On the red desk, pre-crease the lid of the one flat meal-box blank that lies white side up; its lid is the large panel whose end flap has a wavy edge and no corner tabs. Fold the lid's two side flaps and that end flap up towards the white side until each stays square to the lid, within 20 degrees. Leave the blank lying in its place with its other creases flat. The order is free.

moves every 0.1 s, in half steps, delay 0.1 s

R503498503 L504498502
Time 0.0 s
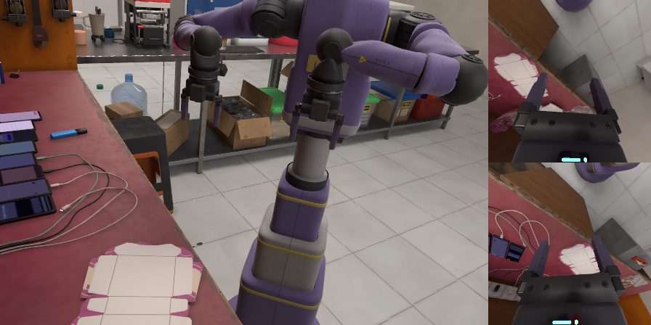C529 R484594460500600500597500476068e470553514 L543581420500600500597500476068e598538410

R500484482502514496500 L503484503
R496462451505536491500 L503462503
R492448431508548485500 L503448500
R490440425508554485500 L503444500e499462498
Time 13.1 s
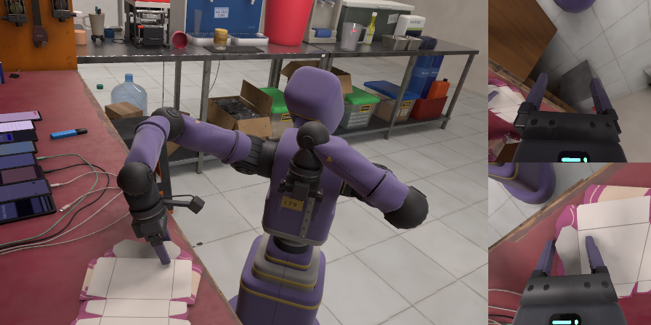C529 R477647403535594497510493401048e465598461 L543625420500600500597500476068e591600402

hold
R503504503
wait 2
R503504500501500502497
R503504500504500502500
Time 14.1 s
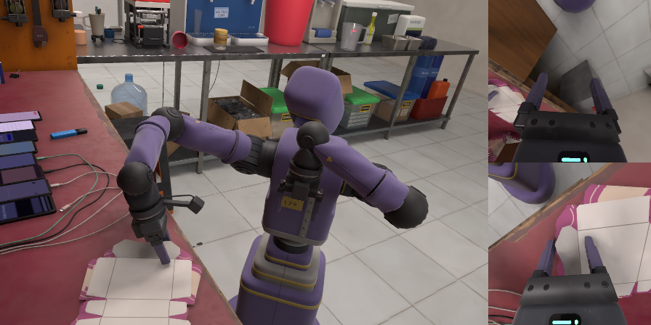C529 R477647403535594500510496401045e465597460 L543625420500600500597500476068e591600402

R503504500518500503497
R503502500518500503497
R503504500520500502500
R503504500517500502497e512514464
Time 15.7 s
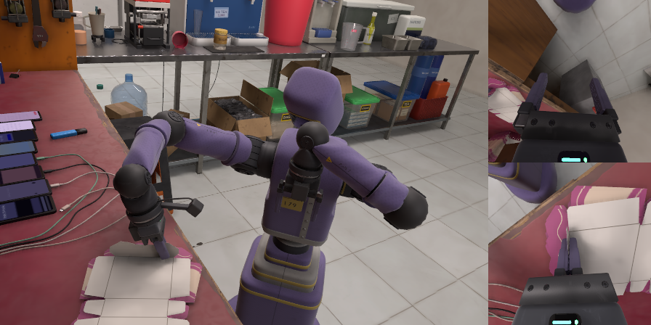C529 R477645400535594499511496401000e467597455 L543625420500600500597500476068e591600402

R504496502
R501494502
R496492501
R486492502
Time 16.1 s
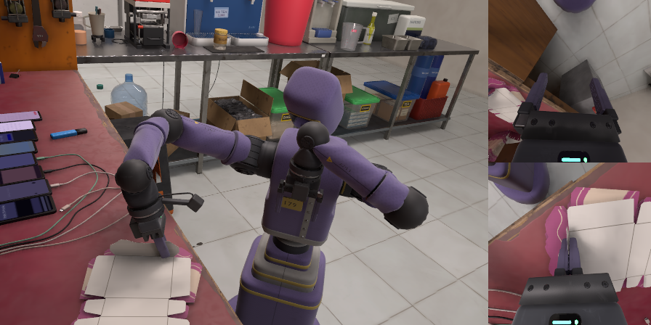C529 R477644400535593494510490401000e465598459 L543625420500600500597500476068e591600402

R477496501
R477502501
R484506500
R493504501
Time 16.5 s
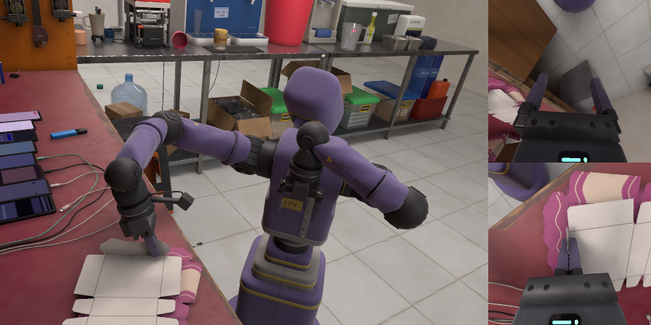C529 R472644399536593494511490401000e466598458 L543625420500600500597500476068e591600402

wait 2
R503498503500500500540
R503498503500500500540
R503498503500500500540
R503498503500500500540
R504498502500502500540
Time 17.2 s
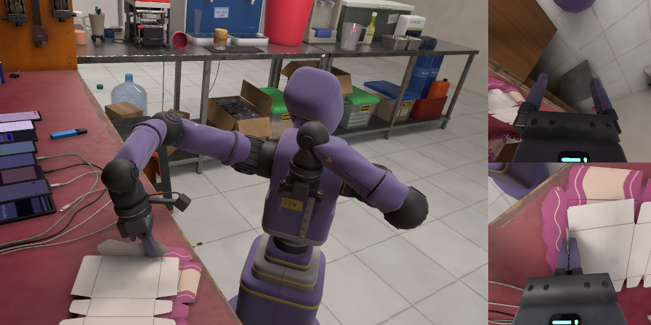C529 R471645399536593495511490401000e466599458 L543625420500600500597500476068e591600402

R504498502498502501540
R503498503498500501540
R503498503501500502540
R503500503501500502528
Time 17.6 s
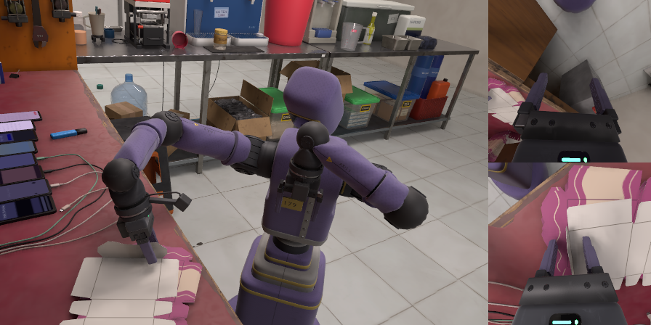C529 R471645399535593494510490401046e465599458 L543625420500600500597500476068e591600402

R503500503500500500500
R503498503
hold
R501492502500498500500
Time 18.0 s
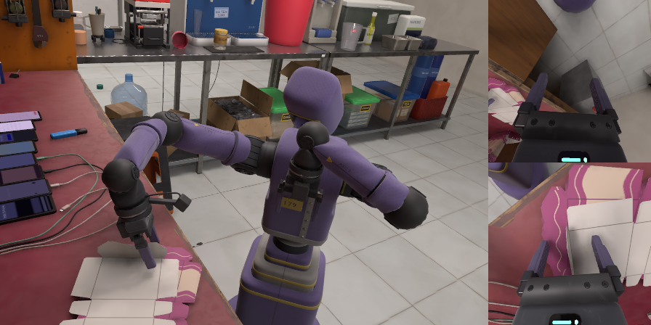C529 R471645399535593494510490401068e466599458 L543625420500600500597500476068e591600402

R494468499497492503500
R487446497494486505500
R483450496488470510500
R481468495483456517500
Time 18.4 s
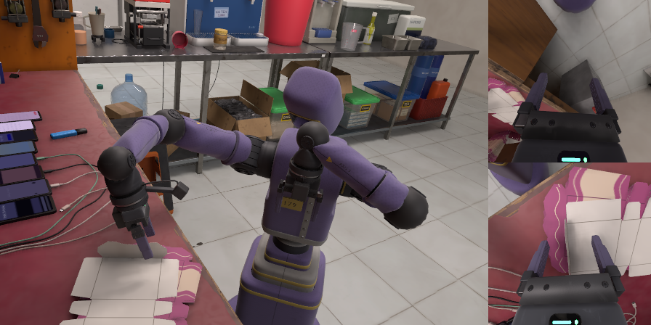C529 R468637398533594494519487403068e467597457 L543625420500600500597500476068e591600402

R476480494480450519500
R474484493480450519500
R472486492481450518500
R472490492481450518500
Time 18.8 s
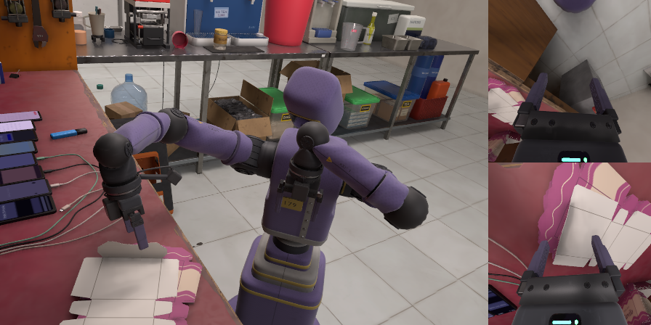C529 R462632396523597490556478420068e468595455 L543625420500600500597500476068e591600402

R471494490478450518500
R470498492478450518500
R472502492480450519500
R474506491480450519500
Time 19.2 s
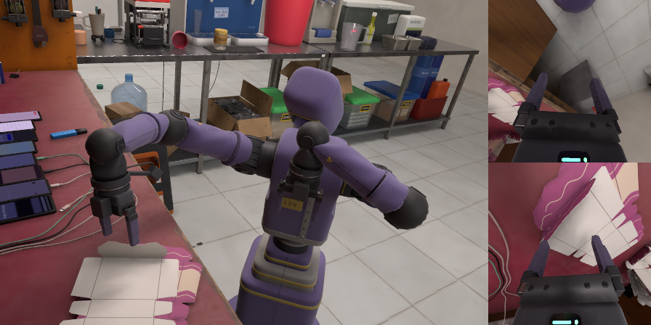C529 R455632393516597482584477451068e469596454 L543625420500600500597500476068e591600402

R474510491480450519500
R475512492478450518500
R479516494478450518500
R484522493481454518500
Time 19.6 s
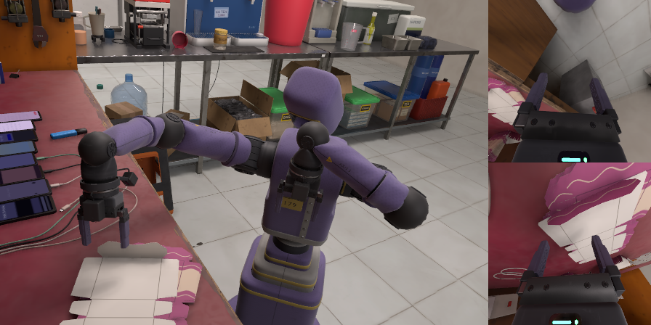C529 R449634390512595472599485491068e467599455 L543625420500600500597500476068e591600402

R488534495489470512500
R490542498495488504500
R496528501
R501508504
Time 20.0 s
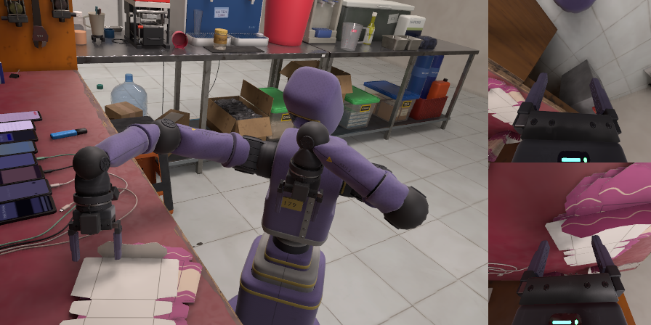C529 R445642389511594467599492511068e465603456 L543625420500600500597500476068e591600402

hold
hold
R504504502
R504512502498500501500
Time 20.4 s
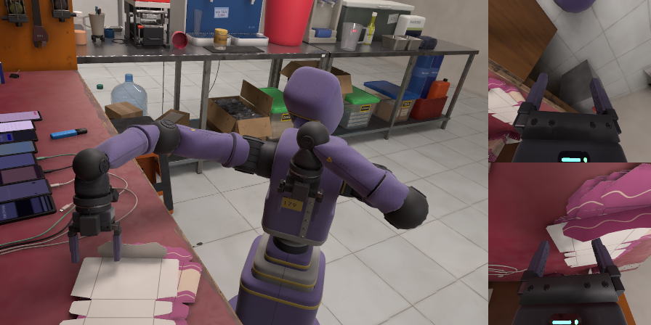C529 R445643389511594467599492511068e465603456 L543625420500600500597500476068e591600402

R504520505
R504522505
R505512503
hold
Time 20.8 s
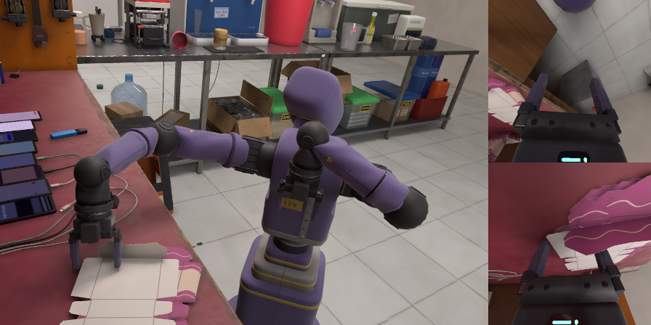C529 R445647389511594466599492511067e464605457 L543625420500600500597500476068e591600402

hold
R503502503
R503502503501500502493
hold
hold
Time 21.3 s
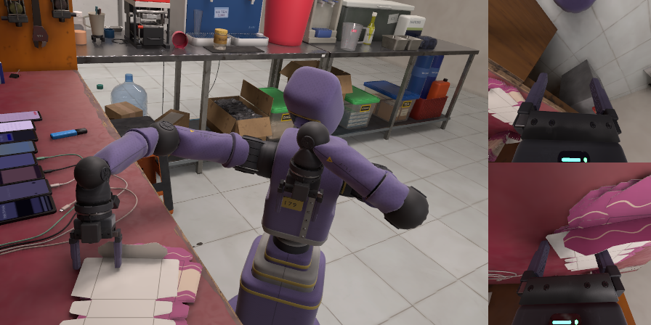C529 R445647389511594467599492511063e464605457 L543625420500600500597500476068e591600402

hold
R504502502500500503500
R503502500499500508500
R503500500500498516500
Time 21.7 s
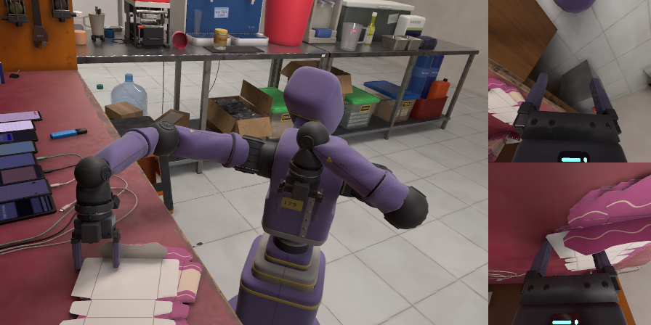C529 R445647389510594467599493511061e464605457 L543625420500600500597500476068e591600402

R503498500497498521500
R503498503496500524500
R503498503498500523500
R503498503499500521500
